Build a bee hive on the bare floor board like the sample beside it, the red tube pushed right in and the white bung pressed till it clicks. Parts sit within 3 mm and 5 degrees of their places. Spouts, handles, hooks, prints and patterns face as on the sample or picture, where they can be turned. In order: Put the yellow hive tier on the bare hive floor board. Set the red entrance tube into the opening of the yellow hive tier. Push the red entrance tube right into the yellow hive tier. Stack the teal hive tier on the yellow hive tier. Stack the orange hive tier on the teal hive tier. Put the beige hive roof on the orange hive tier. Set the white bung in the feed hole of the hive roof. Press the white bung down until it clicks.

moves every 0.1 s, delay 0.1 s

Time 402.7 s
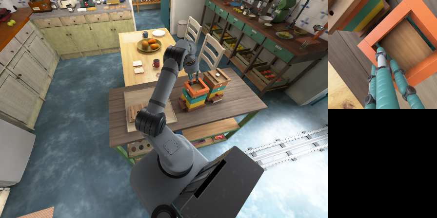C556 R555666433531594513538501407032e508579372 E459555

R500506499
R500506499e499506500
R500505499e499506500
R500505499
R500504500
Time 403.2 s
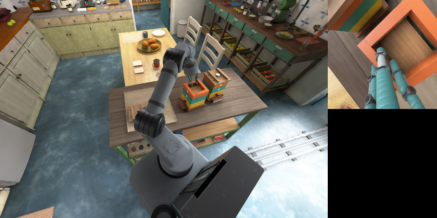C556 R555670432532594513538500407032e508581372 E459555

R500502500
hold
hold
R500501499499499500516
hold
hold
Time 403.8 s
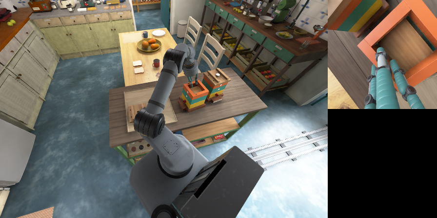C556 R555670432532594513539500408034e508582372 E459555

hold
hold
hold
R499497500
R497491499
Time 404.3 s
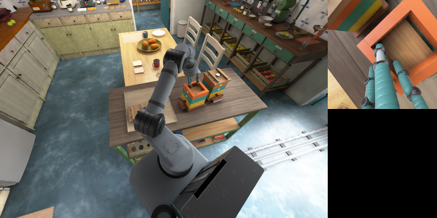C556 R555670432532594513539500408048e508581372 E459555

R492481497
R487469494
R481468491500499500500
R473477489499496501500
R464490485497492501500
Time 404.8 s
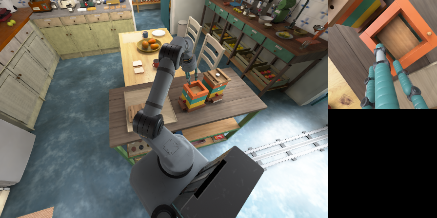C556 R546657429531594514541500409048e501572366 E459555

R456502483496487502500
R451509480495483502500
R449511479495482502500
R450512480496482502500
R450513480496482503500
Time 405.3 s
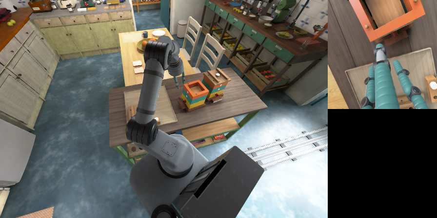C556 R516661417523596516570495429048e487565356 E459555

R450513480496482503500
R451513480497482502500
R451514480497481502500
R451514480497481502500e479501484
R451514481498482502500e479502485
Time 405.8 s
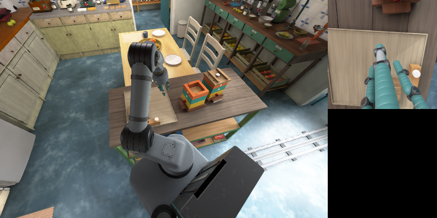C556 R492668408514597517589495455048e475563347 E459555

R451516480498482502500
R451517480499481502500
R451518481499481502500
R452519481499481502500
R452520481500481502500
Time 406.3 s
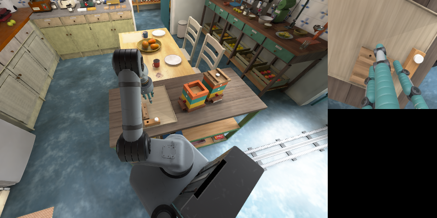C556 R464678397505598519599497490048e464565341 E459555

R453520481500482502500
R453520481501482502500
R456521483501484502500
R461522485501488502500
R471521490500493501500
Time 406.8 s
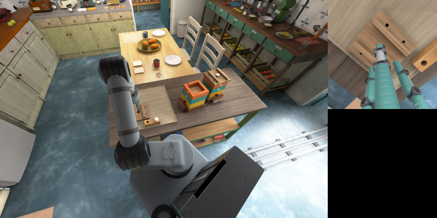C556 R438691387496598520598499522048e452570339 E459555

R484517497500497501500
R494511500
R499504500
R500501500500500500500
R500500500
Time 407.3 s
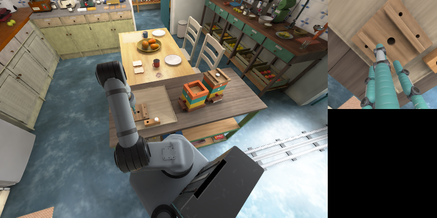C556 R435695387496598520597500523048e449574340 E459555

hold
hold
R500505501
R499511503
R498517505500500501500
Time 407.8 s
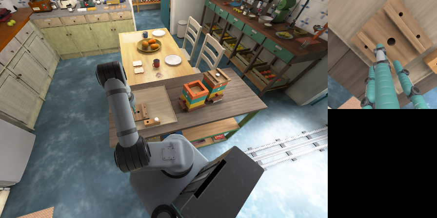C556 R435698388495598520597500523048e448576342 E459555

R498520506
R499517505
R499513502
R499506501
R500502500
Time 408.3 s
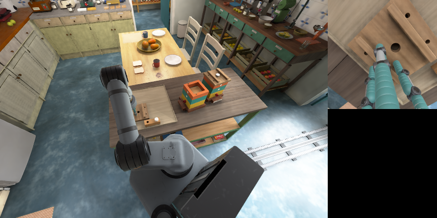C556 R434705390495598520597500523048e447583346 E459555

hold
R500500500500500500460
R500500500500500500460
R500500499500500500460
R500500499500500500460
R500500500500500500466
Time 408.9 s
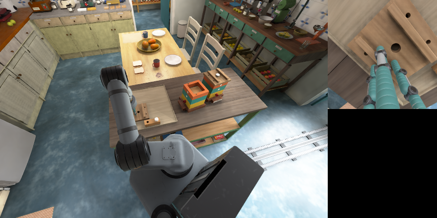C556 R434706390495598520597500523027e447583346 E459555

hold
hold
hold
hold
hold
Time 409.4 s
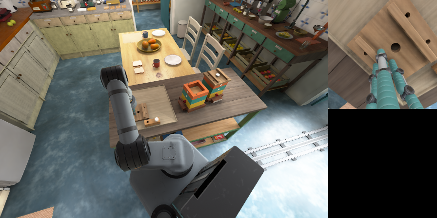C556 R434706390495598520597501523025e447583346 E459555

R500494500
R501486501
R505474502501501500500
R510465503501502500500e510477485
R521464507500507499500
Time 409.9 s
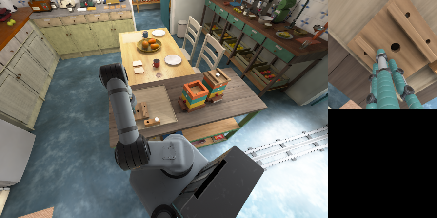C556 R436698390494598521598501522025e450575342 E459555

R532466512500511499500
R538468516500514500500
R540469517500517500500
R541470516500517499500
R541470515501517499500
